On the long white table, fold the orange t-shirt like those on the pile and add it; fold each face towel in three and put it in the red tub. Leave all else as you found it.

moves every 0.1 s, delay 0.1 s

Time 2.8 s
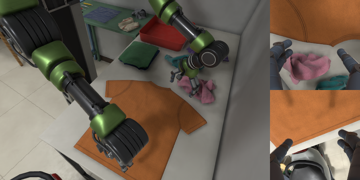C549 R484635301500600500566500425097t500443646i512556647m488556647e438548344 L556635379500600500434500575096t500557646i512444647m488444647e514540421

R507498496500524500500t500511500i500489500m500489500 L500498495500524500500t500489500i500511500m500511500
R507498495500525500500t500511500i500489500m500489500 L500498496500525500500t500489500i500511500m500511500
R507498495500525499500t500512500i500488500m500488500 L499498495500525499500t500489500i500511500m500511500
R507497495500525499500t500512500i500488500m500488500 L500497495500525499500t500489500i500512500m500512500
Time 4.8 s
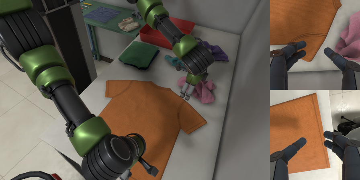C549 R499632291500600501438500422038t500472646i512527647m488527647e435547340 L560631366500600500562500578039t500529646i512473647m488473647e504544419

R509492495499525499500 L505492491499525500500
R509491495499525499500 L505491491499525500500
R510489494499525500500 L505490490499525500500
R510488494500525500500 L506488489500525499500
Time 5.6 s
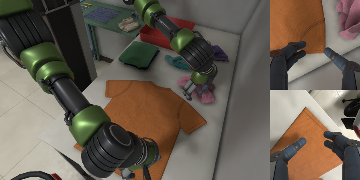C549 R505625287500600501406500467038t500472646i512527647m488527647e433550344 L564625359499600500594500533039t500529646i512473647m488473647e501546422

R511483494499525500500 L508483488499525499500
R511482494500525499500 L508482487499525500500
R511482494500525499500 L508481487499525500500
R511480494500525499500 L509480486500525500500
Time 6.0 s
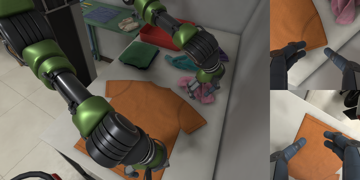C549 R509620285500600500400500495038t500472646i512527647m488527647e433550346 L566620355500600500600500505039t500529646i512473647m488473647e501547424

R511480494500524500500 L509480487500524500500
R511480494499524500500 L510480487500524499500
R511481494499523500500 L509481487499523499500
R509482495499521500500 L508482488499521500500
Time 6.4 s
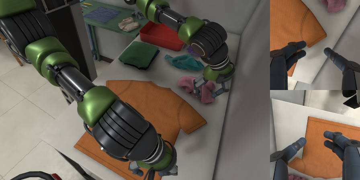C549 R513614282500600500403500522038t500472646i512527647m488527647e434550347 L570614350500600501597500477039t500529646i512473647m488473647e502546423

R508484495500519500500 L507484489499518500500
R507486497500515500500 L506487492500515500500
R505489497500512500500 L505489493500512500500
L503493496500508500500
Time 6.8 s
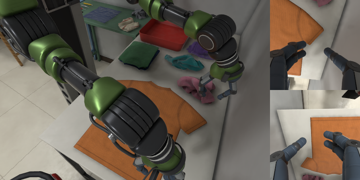C549 R515609280500600500409500542038t500472646i512527647m488527647e435550347 L572609346500600500591500458039t500529646i512473647m488473647e504546423

R501496500500504500500
R500498501
hold
hold
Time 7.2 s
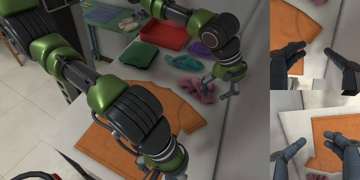C549 R516608280500600501411500547038t500472646i512527647m488527647e436549347 L573608345500600500588500453039t500529646i512473647m488473647e505545422

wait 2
R499499501 L499499502
R498498502 L498499502
hold
L498499502
hold
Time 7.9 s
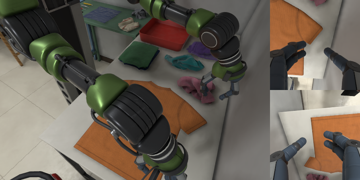C549 R516608280500600500411500546038t500472646i512527647m488527647e436549347 L573608345500600500589500453039t500529646i512473647m488473647e504545422

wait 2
R500500501
R500503501e502502498 L500502501e502502498
R500509501e502508499 L500508501e502508498
R499516501e502517499 L500516501e502516498
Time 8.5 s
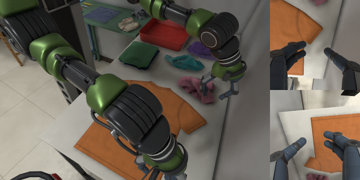C549 R516608280500600500411500546038t500472646i512527647m488527647e436550347 L573608345500600500589500453039t500529646i512473647m488473647e504545422

R499524501e502523499 L499524501e502522498
R499531501e502526499 L499531501e502525498
R500532501e502526499 L499533501e502526498
R500530501e502526499 L499531501e502526498
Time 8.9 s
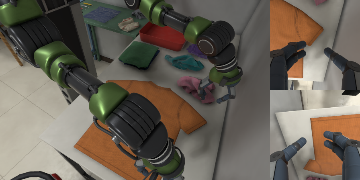C549 R516615280500600500411500546038t500472646i512527647m488527647e436556347 L573615345500600500589500454039t500529646i512473647m488473647e504552422

R500527501e502526499 L500528501e502526498
R499527501e502527499 L499526501e502526498
R499527501e502527499 L499526501e502526498
R499526501e502527499 L499526501e502526498
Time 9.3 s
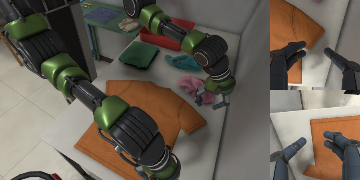C549 R516625280500600500411500546038t500472646i512527647m488527647e436565347 L573625345500600500589500453039t500529646i512473647m488473647e504561422

R499526501e502527499 L499526501e502526498
R499526501e502527499 L500527501e502526499
R499526501e502527499 L500526501e502527499
R500527501e502527499 L500527501e502527499
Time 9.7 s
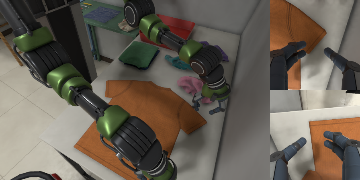C549 R516634280500600500411500546038t500472646i512527647m488527647e436574347 L572634345500600500589500453039t500529646i512473647m488473647e504570422

R500526501e502527499 L499526501e501527499
R500523501e502527499 L499523501e501527499
R499516501e501523499 L499517501e501523499
hold
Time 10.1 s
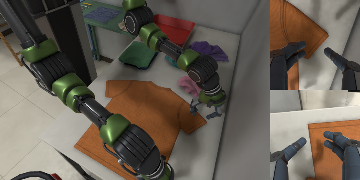C549 R516643280500600500411500546038t500472646i512527647m488527647e436583347 L573643345500600500589500453039t500529646i512473647m488473647e504579422

hold
R500500501
hold
hold
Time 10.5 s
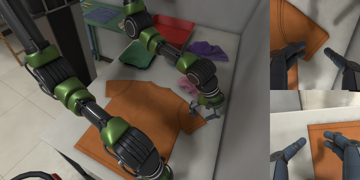C549 R516645280500600500411500546038t500472646i512527647m488527647e436587347 L572645345500600500589500453039t500529646i512473647m488473647e504583422

hold
R499503501 L500503502
R498507503 L499507502
R497512504499500500500 L499512503
R497514505 L499515503
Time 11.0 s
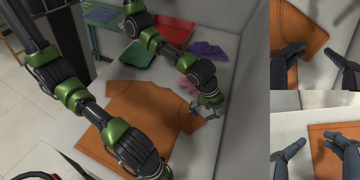C549 R516646280500600500411500546038t500472646i512527647m488527647e436587347 L573646346500600500589500453039t500529646i512473647m488473647e504583422

R496516505 L499516504
R496517505 L499517504
R496516505 L499515503
R497513505 L499513503
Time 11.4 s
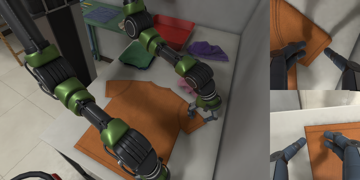C549 R515651282500600500411500546038t500472646i512527647m488527647e435587348 L572651346500600500589500453039t500529646i512473647m488473647e504583423

R498508504
hold
hold
L499500501
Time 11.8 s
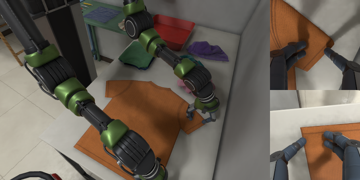C549 R514655283500600500411500546038t500472646i512527647m488527647e435588349 L572655347500600500589500454039t500529646i512473647m488473647e505583423

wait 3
R500501501 L499501501
R500502501 L500502501
R500503501 L500503501
R499503501 L500502501
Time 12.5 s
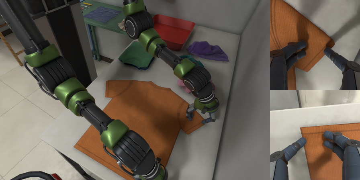C549 R514655283500600500411500546038t500472646i512527647m488527647e435588349 L572655347500600500589500453039t500529646i512473647m488473647e504583423

R499503501 L499502501
R499503500 L499502501
R499503500
hold
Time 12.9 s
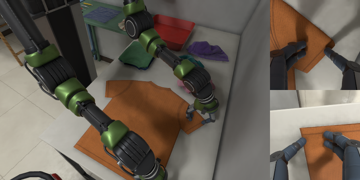C549 R514656283500600500411500546038t500472646i512527646m488527646e435588349 L572656347500600500589500453039t500529646i512473647m488473647e505582422

R499502501 Li500499500m500499500
R499501501 L500502500
hold
R499502501 Lt500501500
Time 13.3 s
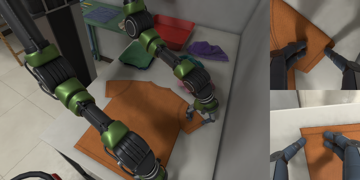C549 R514656283500600500411500546038t500472646i512527646m488527646e435588348 L572656347500600500589500453039t500529645i512472647m488472647e505582422

Li500499500m500499500
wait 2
Rt500505500i500496501m500496501 L498502501t500496500i500505500m500505500
R498502501i500496500
R497502502t500505500i500495500 L497502502t500495500
R496502502t500505500i500495500m500495500 L497502503t500495500i500505500m500505500
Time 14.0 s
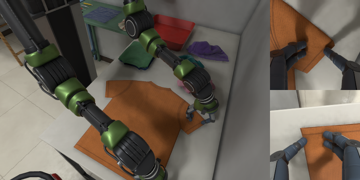C549 R514656283500600500411500546033t500475646i512525647m488525647e435588348 L572656347500600500589500453035t500527645i512474646m488474646e505582422

R496502502t500505500i500495500m500495500 L496502503t500496500i500505500m500505500
R497502502t500505500i500495500m500495500 L496502503t500496500
R497501502t500505500i500495500m500495500 L496502503t500496500i500504500m500504500
R497501503t500505500i500496500m500495500 Lt500496500i500504500m500504500
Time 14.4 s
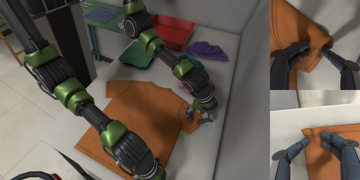C549 R513656283500600500411500546022t500481646i512520646m488520646e434588349 L571656347500600500589500453025t500522645i512479646m488479646e504583423

R496502503t500505500i500496500m500496500 L496502503t500496500i500504500m500504500
Rt500505500i500496500m500496500 Lt500496500i500504500m500504500
R496502503t500505500i500496501m500496501 L496502503t500496500i500504500m500504500
Rt500505500i500496501m500496501 L496502503t500496500i500504500m500504500
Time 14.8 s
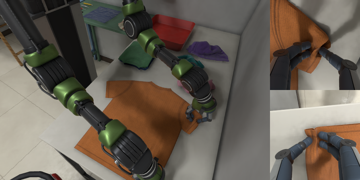C549 R512656284500600500411500546012t500486646i512515646m488515646e433588350 L571656348500600500588500453017t500517645i512484646m488484646e503583423

R496502503t500505500i500496500m500496500 L496502503t500496501i500504501m500504501
Rt500505500i500495500m500495500 L496502503t500496501i500504501m500504501
R497502502t500506500i500495500m500495500 Lt500496500i500504500m500504500
Rt500506500i500495500 Lt500495500i500505500m500505500
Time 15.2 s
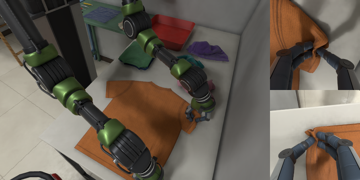C549 R512656284500600500411500546002t500491646i512511646m488511646e433589350 L570656348500600500588500453008t500513645i512488647m488488647e503584424

R498503502t500506499i500495500m500495500 Lt500495500i500505500m500505500
Rt500501499i500494500m500494500 Li500505500m500505500
R498503502i500496499m500493499 Lt500495500i500505500m500505500
Rt500510496i500494497m500494497 Lt500499500i500506500m500506500
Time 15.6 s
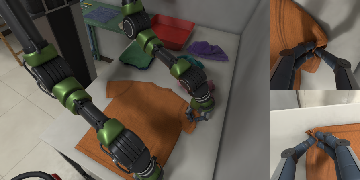C549 R511656284500600499411501546000t500492647i512509648m488509648e432589351 L569656348500600500588500453000t500508646i512492647m488492647e502584424

R499503501t500522489i500487493m500487493 Li500507499m500506499
Rt500531482i500480489m500480489 Lt500497499i500503499m500503499
Rt500531481i500477488m500478488 Lt500486494i500510495m500510495
Lt500476487i500517490m500517490
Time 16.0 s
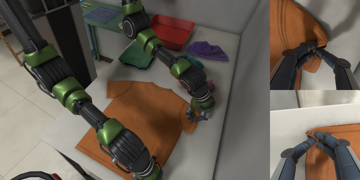C549 R511656284500600500411500546000t500495646i512507647m488507647e432589351 L569656348500600500588500453000t500508646i512494647m488495647e502584424

Ri500478488 Lt500470481i500523487m500523487
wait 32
R499500501 L498499502
R498499501499500499500 L496495503499499499500
R498498502499500498500 L494491504499499498500
R497496502498500497500 L493486505498499497500
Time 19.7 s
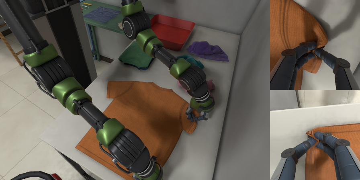C549 R511656284500600499411501546000t500495646i512507646m488507646e432589351 L569656349501600500589499454000t500507645i512494647m488495647e502585425

R496494503498500496500 L491482506498500497500
R496493503498500496500 L490480506498500496500
R496492503498500495500 L488478507498500496500
R495492503497500495500 L486477508497500495500
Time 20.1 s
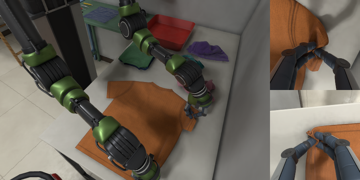C549 R510655285505600497412505546000t500495646i512507646m488507646e429591353 L566650350505600497589495454000t500507645i512494647m488496647e498587429

R494492503497500494500 L483476509497500494500
R494491503497500494500 L480475511497500494500
R493491504497500494500 L478475512497500494500
R492491505496500494500 L476476513497500494500
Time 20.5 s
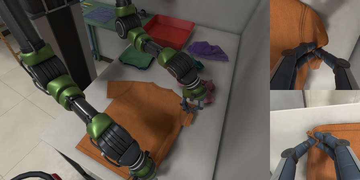C549 R509652286511599494412512546000t500495646i512507646m488507646e425592356 L561642353511599494588488455000t500507645i512494647m488496647e492591435

R492492505496500493500 L475478514496500494500
R492493505496500493500 L474481514496500493500
R491494505497500493500 L473484515497500493500
R491494505497500494500 L472487515497500494500
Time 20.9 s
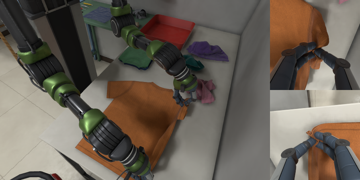C549 R506649287518598490413521545000t500495646i512507646m488507646e420594361 L553636357518598490587479455000t500507645i512494647m488496647e485593444

R491495505496500494500 L472489516497500494500
R491496505496500494500 L471492516496500494500
R491498506496500493500 L471496516496500493500
R491499506497500493500 L471500516497500493500
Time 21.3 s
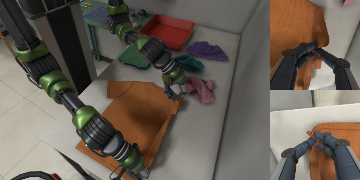C549 R504648288525596486415528544000t500495646i512507646m488507646e415595365 L544632361525596487585471456000t500507645i512495647m488496647e479595453

R491500506497500493500 L471503516497500494500
R491500505497500493500 L471505516497500494500
R491501505496500493500 L472508515496500494500
R491502505496500494500 L472511515497500493500
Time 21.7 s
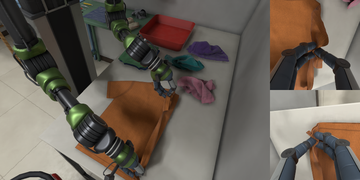C549 R501648290532593483417537543000t500495646i512507646m488507646e411595370 L535633366532593483583464457000t500507645i512495647m488496647e475595463

R492503505496500494500 L473514514496500494500
R492504505496500494500 L474517514497500494500
R492504504496500493500 L476519513496500494500
R492506504497500493500 L478521512497500493500
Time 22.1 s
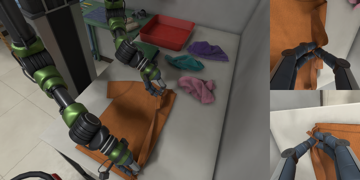C549 R499649291539590479420544541000t500495646i512507646m488507646e407595374 L526638371539590480580456459000t500507645i512495647m488496647e473595472

R493506504497500493500 L480522511497500494500
R494506504497500494500 L482522510497500494500
R495506503497500495500 L485521509497500495500
R496505502497500495500 L487520507497501496500
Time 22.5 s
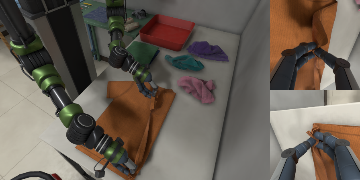C549 R497651292545586476424551540000t500495646i512507646m488507646e404595377 L520645374545586477577449461000t500507645i512495647m488496647e474594478

R496504502498500496500 L489518506498501496500
R496504502498500496500 L491516505498500497500
R497503502 L493513504499500497500
R498503502499500498500 L494511504499500498500
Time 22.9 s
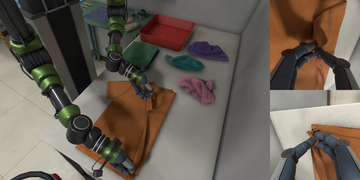C549 R496653292549583474426556538000t500495646i512507646m488507646e403595379 L517650375549583474574445462000t500507645i512495647m488496647e475593480

R499501501499500498500
L498503502499500499500
L499501501
hold
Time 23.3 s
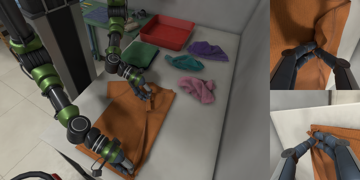C549 R496653292551582474427557538000t500495646i512507646m488507646e403595379 L516653376550582474573443462000t500507645i512495647m488496647e476593480

hold
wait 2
R499499501501500502500t500525484i500481490m500482490 L499499501501500501500t500475485i500520489m500519489
R499499501502500504500t500510493i500493496m500494496 L499499501502500503500t500490493i500506495m500505495
R499498501502500505500t500491498i500508499m500508499 L499499501503500505500t500508499i500491499m500490499
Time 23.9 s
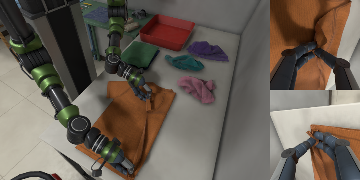C549 R496653292551582474427557538000t500495646i512507646m488507646e403595379 L516653376550582474573443462000t500507645i512495647m488496647e476593480

R499498501503500505500t500484500i500513501m500513501 L499499501503500505500t500515500i500486500m500485500
R499498501503500505500t500483501i500515501m500515502 L499498501503500505500t500517501i500485501m500483501
R499498501503500506500t500488501i500510501m500510501 L499498501503500505500t500511501m500489501
R499499502503500506500t500496500i500504500m500504500 L499498501503500505500t500504501i500496501m500496501
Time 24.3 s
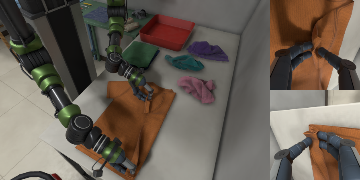C549 R495653293546586476424552539018t500482645i512517647m488517646e403595378 L516653376546586476576448461018t500518645i512484646m488484646e475593480

R498499502503501506500 L499499501503500506500
R498498501503501505500t500501500i500499500m500499500 L498499501503500506500t500499500i500501500m500501500
R499498501502500505500t500501500 L498499502502500505500t500499500
R499498501502500504500
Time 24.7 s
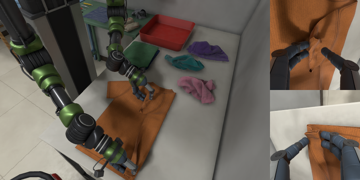C549 R495653293540589479421545541026t500478645i512521647m488521646e404595377 L515653376540589479579455459026t500522646i512479647m488479647e475593479

L499499501501501502500
hold
hold
hold
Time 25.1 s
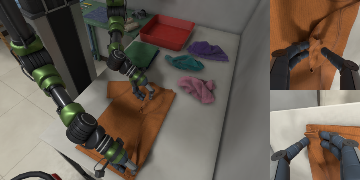C549 R495653293537591481419542542024t500479645i512520647m488520646e405595376 L515653377537591481580458458025t500521645i512480647m488480646e474593479

hold
R499499501501500502500 L499499501501499502500
R499499501502500504500 L499500502502499504500
R498499501504500507500 L498500502504500508500
R497499501505500510500 L497500503505500510500
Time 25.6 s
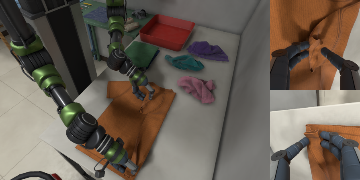C549 R495653293535592481419540543024t500479645i512520647m488520646e405595376 L515653377536592482581460458025t500521645i512480647m488480646e474594479

R496499502506500512500 L495499503506500512500
R495499503507500513500 L494499504507500513500
R493499504507500513500 L492499505507500513500
R491499505507500513500 L491500506507500513500
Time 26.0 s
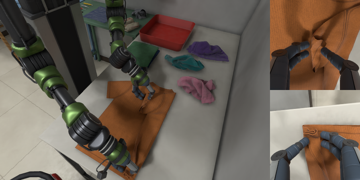C549 R493653294524596487415527545024t500479645i512520647m488520646e408595373 L513653378524596487585473456025t500521645i512480647m488480646e473594477

R490499505506500512500 L489500506506500512500
R488499507506500511500 L488500507506500511500
R486499508505500510500 L486499508505500510500
R484499509504500509500 L484499508505500509500
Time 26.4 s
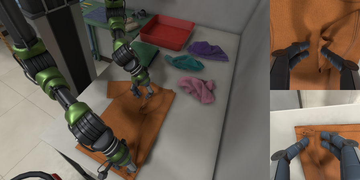C549 R490653295511599495412512546024t500479645i512520647m488520646e410595370 L510653379510599495588488454025t500521645i512480647m488480646e473594475

R483499509503500507500 L483499509504500507500
R483499509503500505500 L483500509503500505500
R483499509502500503500 L483499510
R483499509 L484499509
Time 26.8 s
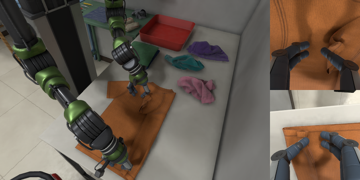C549 R485653298502600499411502546024t500479645i512520647m488520646e410595371 L505653382502600499589498454025t500521645i512480647m488480646e473594475

R484498510 L484498509
R485497509 L485498509
R486497508 L486497508
R488497507 L488497507
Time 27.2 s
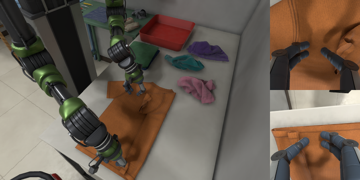C549 R480653301501600500411501546024t500479645i512520647m488520646e407595374 L499653385501600500589499454025t500521645i512480647m488480646e473594479

R490498505 L490498505
R492498504 L492498504
R495499503 L495499503
hold
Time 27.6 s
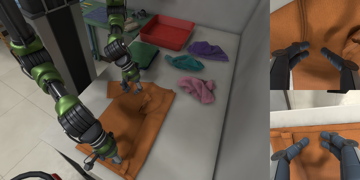C549 R476652303501600500411501546024t500479645i512520647m488520646e404595377 L496652387501600500589499454025t500521645i512480647m488480646e474593481

hold
hold
L503494499501500502500t500504500i500496500m500496500
L507488496502500504500t500513500i500487500m500487500
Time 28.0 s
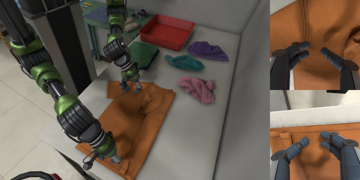C549 R476652303500600500411501546024t500479645i512520647m488520646e404595377 L496652387501600500589500454025t500521645i512480647m488480646e474593481

L513482493503500507500t500517500i500482500m500482500
L519482490505500509500t500514500
L526486487505500510500
L532492484506500511500
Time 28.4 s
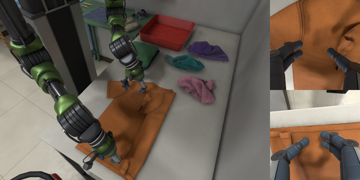C549 R476652303500600500411501546024t500479645i512520647m488520646e404595377 L500647385493600504588508454056t500537646i512464647m488464647e473594477

L535497483505500510500i500499500m500499500
L536500483505500509500
R499499501 L534507485504500507500
L529514488503500506500
